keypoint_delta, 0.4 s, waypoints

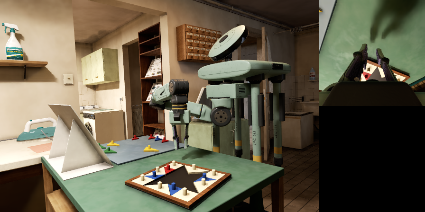R 82 225 898, 0 100 -1, 97 0 -26, 24. Base. Camera 294, 0 6 100, 100 5 0

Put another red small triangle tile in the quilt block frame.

R467500663500500500500500504 B500500500
